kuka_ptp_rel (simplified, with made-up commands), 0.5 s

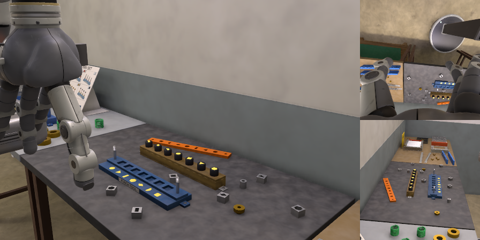R joints 58 14 -45 110 -8 71 142, 4 -465 1197, 0 0 -100, -3 100 0, 137, tips 0 -82 176, 30 124 158, 0 79 179, -30 124 158. Torso joints 879. Camera -182 -915 1382, 67 69 -29, 71 -70 0

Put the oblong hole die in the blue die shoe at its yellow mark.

PTP_REL {A1 -4.34, A2 -5.16, A3 3.29, A4 6.59, A5 -2.86, A6 -4.27, A7 -7.79}
GRIP(104.5)
SET_thumb({thumb_x 0.0, thumb_y 11.2, thumb_z -0.2})
SET_middle({middle_x 0.0, middle_y -19.8, middle_z -0.7})
